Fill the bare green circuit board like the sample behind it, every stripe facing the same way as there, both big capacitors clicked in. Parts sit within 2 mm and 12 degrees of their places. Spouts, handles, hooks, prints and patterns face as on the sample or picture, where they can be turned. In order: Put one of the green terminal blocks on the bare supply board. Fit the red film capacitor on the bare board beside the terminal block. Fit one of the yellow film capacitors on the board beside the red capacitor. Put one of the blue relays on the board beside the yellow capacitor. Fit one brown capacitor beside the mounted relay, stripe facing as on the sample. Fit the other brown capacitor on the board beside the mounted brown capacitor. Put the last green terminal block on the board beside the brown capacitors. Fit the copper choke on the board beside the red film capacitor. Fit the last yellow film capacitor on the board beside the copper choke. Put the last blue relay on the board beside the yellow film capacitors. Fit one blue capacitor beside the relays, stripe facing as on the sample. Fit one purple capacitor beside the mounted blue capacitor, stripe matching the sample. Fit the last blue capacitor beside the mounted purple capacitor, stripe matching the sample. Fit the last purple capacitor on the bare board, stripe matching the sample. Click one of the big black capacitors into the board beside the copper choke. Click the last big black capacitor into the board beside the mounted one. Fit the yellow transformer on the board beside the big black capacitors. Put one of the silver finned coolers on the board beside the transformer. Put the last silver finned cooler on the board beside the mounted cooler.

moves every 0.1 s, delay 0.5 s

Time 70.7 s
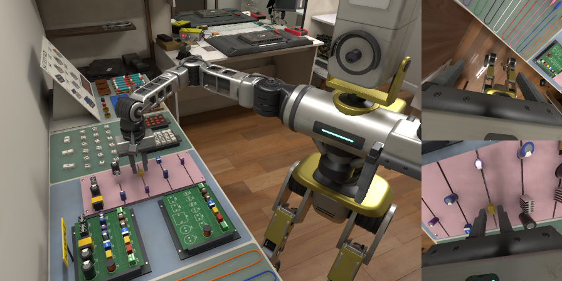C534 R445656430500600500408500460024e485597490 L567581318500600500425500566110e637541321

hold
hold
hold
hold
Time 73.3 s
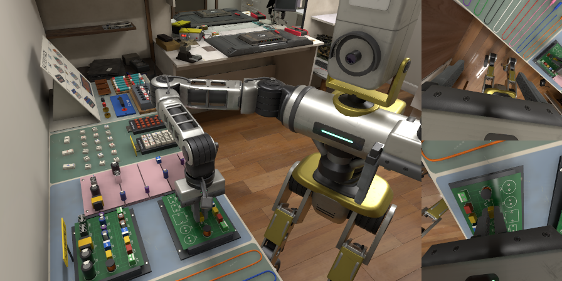C534 R495652379500600501409500458011e468595446 L567581318500600500425500566110e637542321

hold
R500501500
R500503500
R500506500
R500508500
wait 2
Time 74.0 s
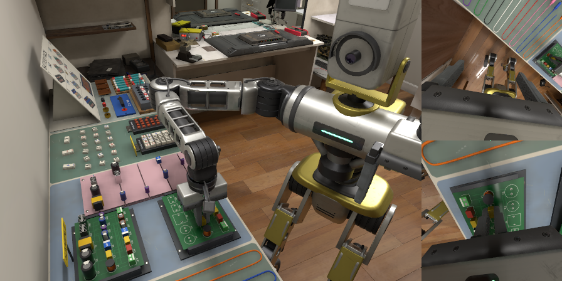C534 R495653378500600500409500458011e467595444 L567581318500600500425500566110e637542321

R500501500500500500510
R500501500500500500508
R500499500
R500492501
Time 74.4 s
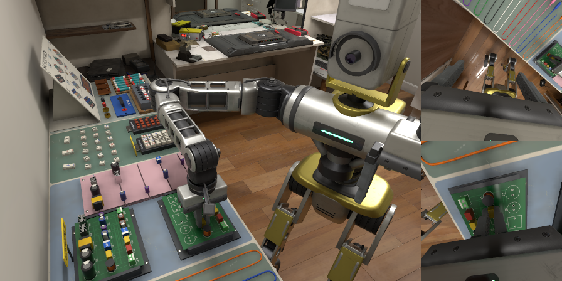C534 R495655378500600500409500458011e467596444 L567581318500600500425500566110e637542321

R498484504500502500500
R491482514500513500500
R485484525500526500500
R482489532500538500500
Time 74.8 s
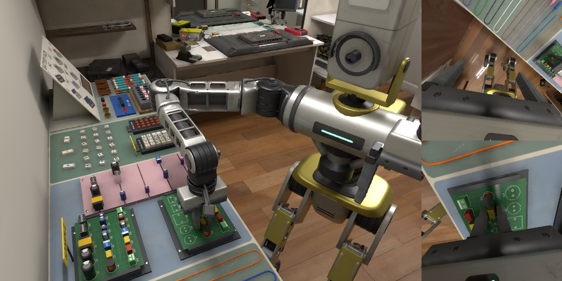C534 R495656378500600500409500458020e467597444 L567581318500600500425500566110e637542321

R481495534500546500504
R480499535500549500500
R480500536500550500506
R480500536500550500500
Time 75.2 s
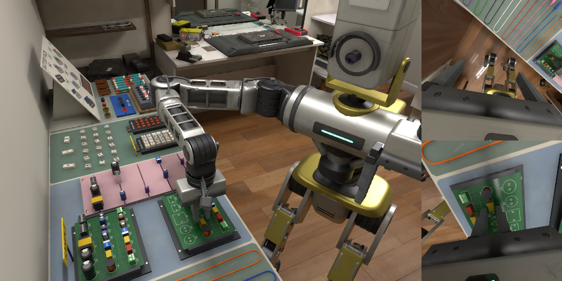C534 R494650380500600500406500466019e468595448 L567581318500600500425500566110e637542321

R481501535500550500500
R481502535501550500500
R480502535501550500500
R480502535500550500500
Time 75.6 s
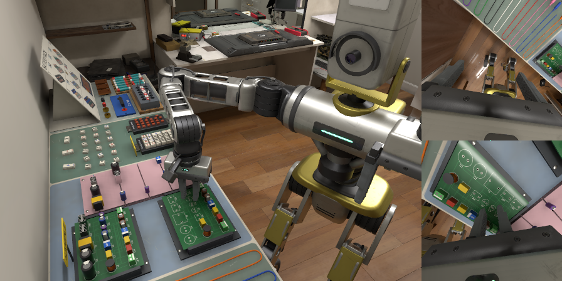C534 R485647395500600500405500530023e471595466 L567581318500600500425500566110e637542321

R480502535500550500503
R480503535501550500500e522503523 Le500500499
R480503535501550500500e521505520
R480503534500550500500
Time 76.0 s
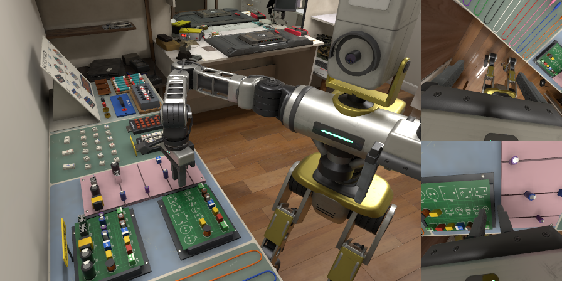C534 R477647411500600500453500588025e480596483 L567581318500600500425500566110e637542321

R481505535500549500500
R482505532501542500500
R485506526501532500500
R490507517500517500500
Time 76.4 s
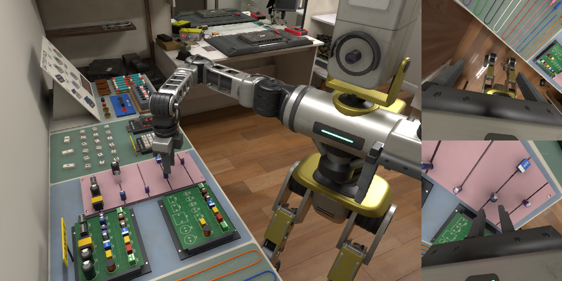C534 R468648427500600500527500596028e489597495 L567581318500600500425500566110e637542321

R495507509500505501500
R498505503
R499503501
hold
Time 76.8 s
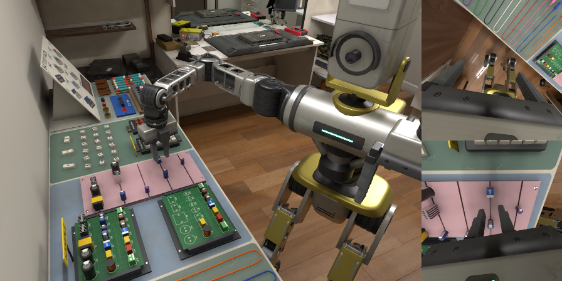C534 R459650442500600500584500554028e498598502 L567581318500600500425500566110e637542320

hold
hold
R501505500
R501511500e501502500
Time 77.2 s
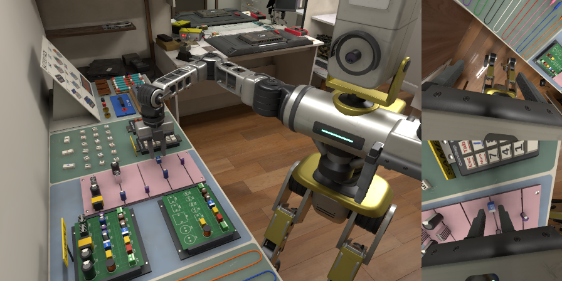C534 R456653447500600500591500540028e500598504 L567581318500600500425500566110e637542320

R500511500e500503500
R500508500e500501500
R500505500e500500500
hold
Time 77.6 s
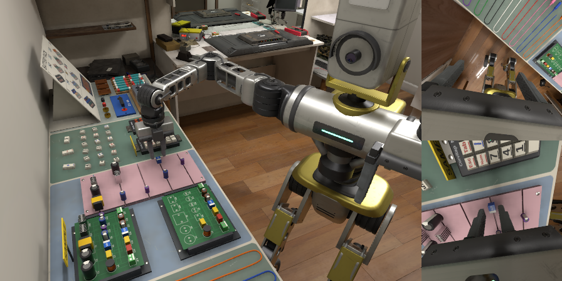C534 R456654447500600500591500541028e500598504 L567581318500600500425500566110e637542320

hold
R500500500500500500472
hold
hold
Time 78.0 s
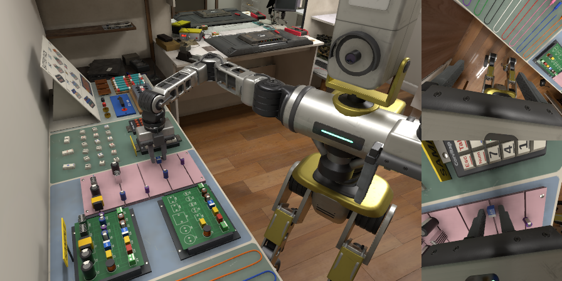C534 R456658447500600500591500541028e500598504 L567581318500600500425500566110e637542321

hold
hold
hold
R500492500
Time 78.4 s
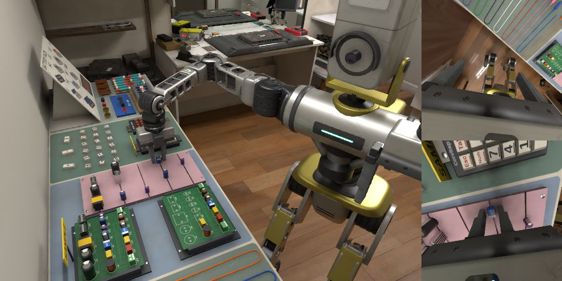C534 R456658447500600500591500541014e500598504 L567581318500600500425500566110e637542321

R501484498500498500500
R505478491500487500500
R510477482500475499500
R515483474500463500500
R518491469500454500500
R519495467500450500500
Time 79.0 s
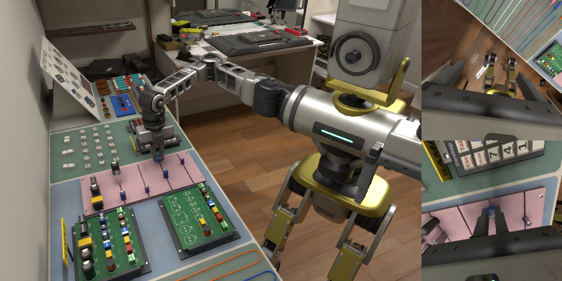C534 R456656447500600500591500541014e500598504 L567581318500600500425500566110e637542321

R519498467500450499500
R519500467500450499500
R519500467499450500500
R519501467499450500500
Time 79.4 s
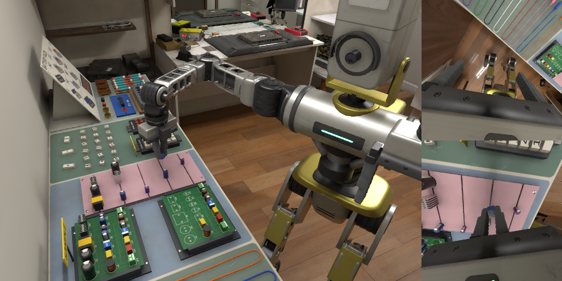C534 R461648438500600500564500576014e497598502 L567581318500600500425500566110e637542321

R519502467500450500500
R518502467500450500500e479498470
R518502467500451500500e480495469 Le501499499
R519502467500451500500
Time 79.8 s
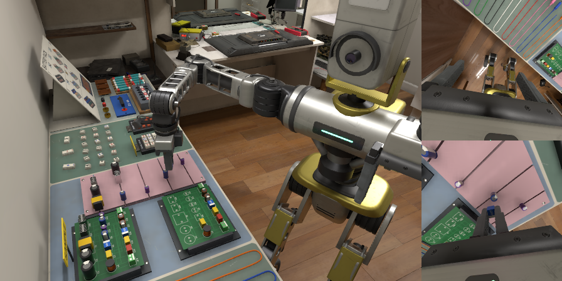C534 R470647423500600501493500600014e488597494 L567581318500600500425500566110e637542321

R519502466499450500500
R519504467500450499500
R518504468500452499500e488498463
R517505471500459499500e490497467
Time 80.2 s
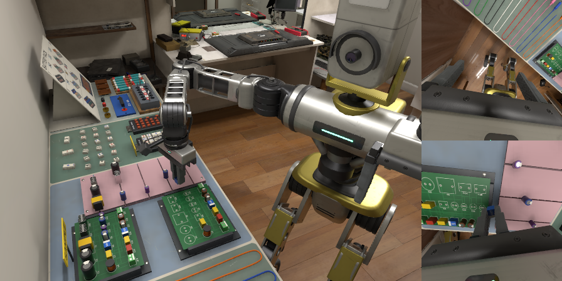C534 R478647409500600500426500567014e479596482 L567580318500600500425500566110e637541320

R514506476499468500500
R509507485499482500500
R504507493
R501505497
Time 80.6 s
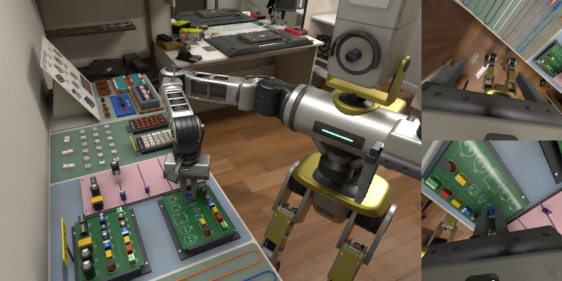C534 R487649394500600501400500497014e471595466 L567581318500600500425500566110e637541320

R501503499500500500500
hold
hold
hold
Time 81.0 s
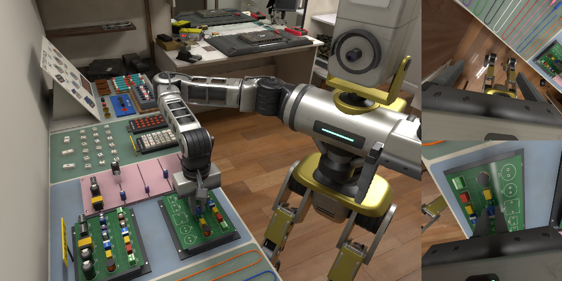C534 R492652385500600500409500459014e468595454 L567581318500600500425500566110e637541320

R499501500
R499503500
R500506500
R500507500
R500505500
hold
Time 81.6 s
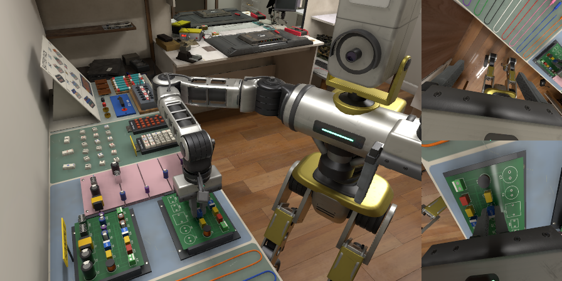C534 R492653385500600500409500459014e468596453 L567581318500600500425500566110e637541320

hold
R500501500500500500510
R500501500500500500508
hold
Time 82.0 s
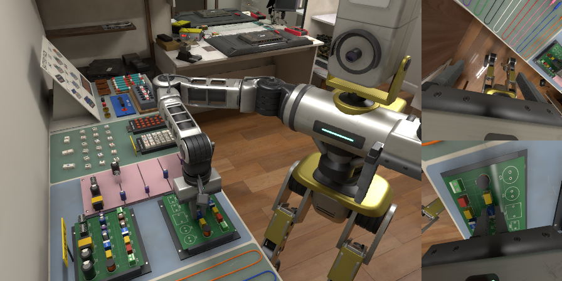C534 R492655385500600500409500459014e468597453 L567581318500600500425500566110e637541320

hold
R500497500
R500492500
R499487503500507500500
R496483507500519500500
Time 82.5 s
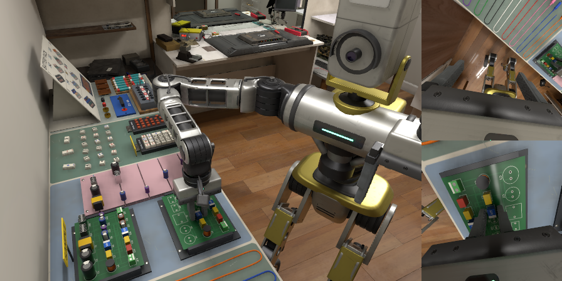C534 R492655385500600500409500459022e468597453 L567581318500600500425500566110e637541320

R492483512500532500503
R488487519500543500500
R486493523500548500500
R484496525500550500500
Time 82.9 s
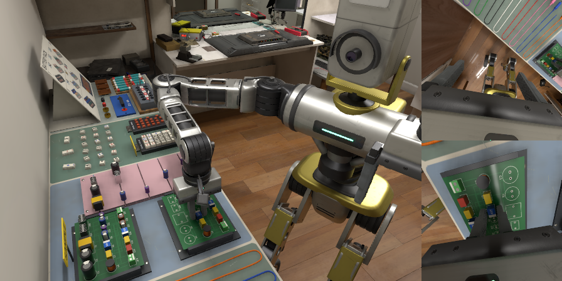C534 R492654385500600500409500459022e468596453 L567581318500600500425500566110e637541320

R484498525501550500500
R484500524501550500500
R484500524500550500503
R485500525500550500500
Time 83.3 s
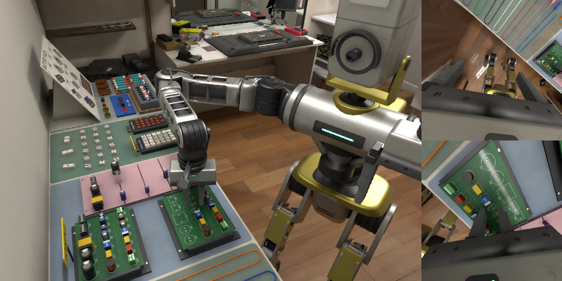C534 R489647390500600500400500503025e469595460 L567581318500600500425500566110e637541320

R485501525500550500500
R484502525500550500500
R484502525501550500500
R484502524501550500500
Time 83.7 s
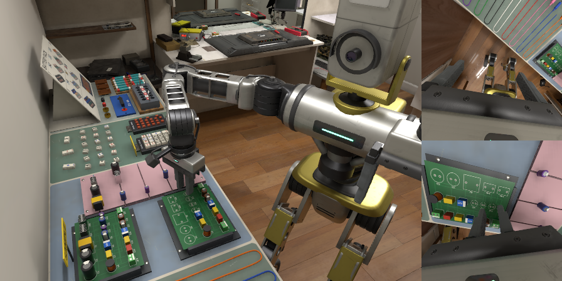C534 R482646401500600500430500571025e474595472 L567581318500600500425500566110e637541320

R485502523500550500500e514504518
R486503523500550500500e514505516
R487504520501545500500e512504513 Le499501501
R489505516501537500500e509501510
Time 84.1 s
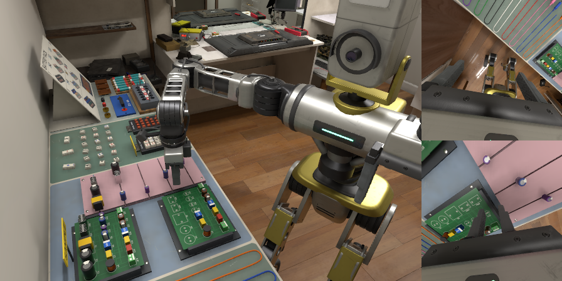C534 R475646412500600499499501600028e480596484 L567581318500600500425500566110e637541320

R493506511500525500500e507500507
R497506506500511500500e504500504
R499505501e501500501
R500503500e500500500
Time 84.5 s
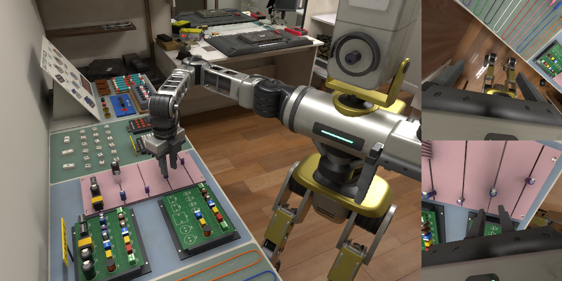C534 R468648422500600500569500572028e487597492 L567581318500600500425500566110e637542321

Re501500500
R500501500
hold
R500500500
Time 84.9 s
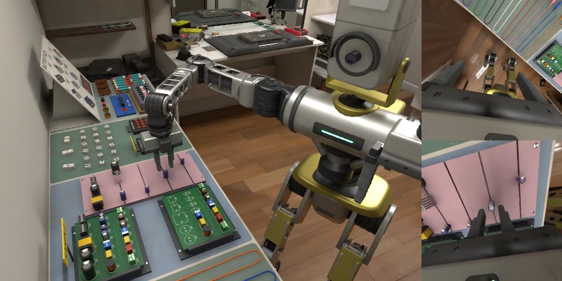C534 R465650428500600500591500541028e490597495 L567581318500600500425500566110e637542321

hold
R500503500
R500510500
R500514500
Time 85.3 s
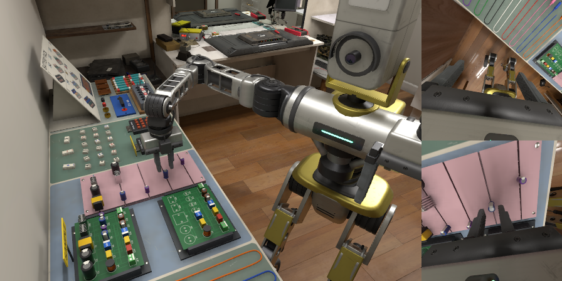C534 R465651428500600500591500541028e490597495 L567581318500600500425500566110e637542321

R500512500
R500508500
hold
hold
R500500500500500500472
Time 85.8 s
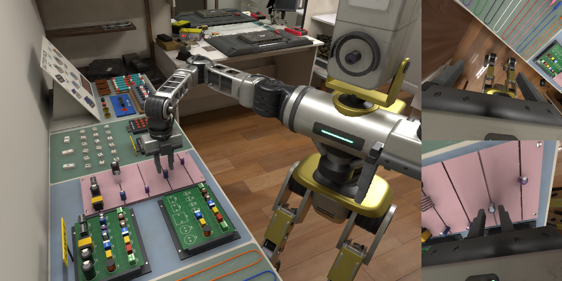C534 R465653428500600500591500541028e490597495 L567581318500600500425500566110e637542321

hold
hold
hold
hold
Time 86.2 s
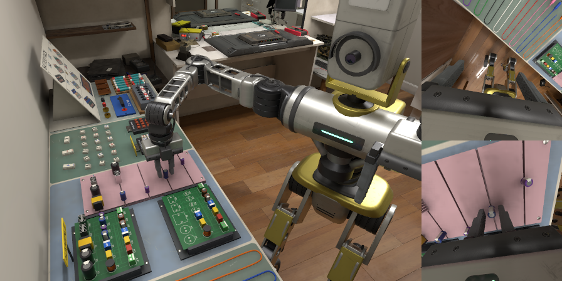C534 R465657428500600500591500541028e489597495 L567581318500600500425500566110e637542321

hold
R500496500
R501491499500498500500
R503487496500488500500
R505485491500475500500
R509488485500462500500
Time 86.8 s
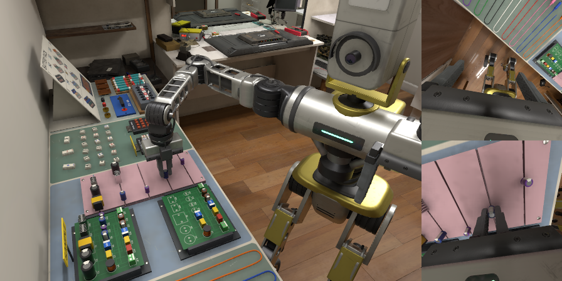C534 R465657428500600500591500541014e490597495 L567581318500600500425500566110e637542321

R512491481500454500500
R514494480500451500500
R515497479500450500500
R515498478500450500500
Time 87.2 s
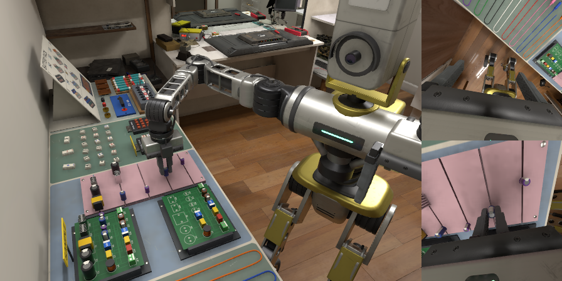C534 R465653427500600500588500548014e489597495 L567581318500600500425500566110e637542321

R514498478500450500500e487498482
R514498478499450500500e488495481 Le501499499
R514499478499450500500
R514499479500450500500
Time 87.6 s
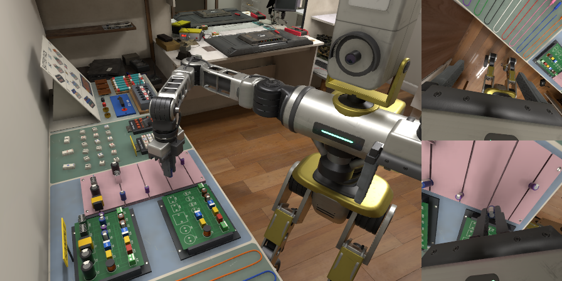C534 R470649419500600500540500591014e485597490 L567581318500600500425500566110e637542321

R515500479500450500500
R515500478500450500500
R514501479500450500500e490496475 Le499500500
R512501480500450499500
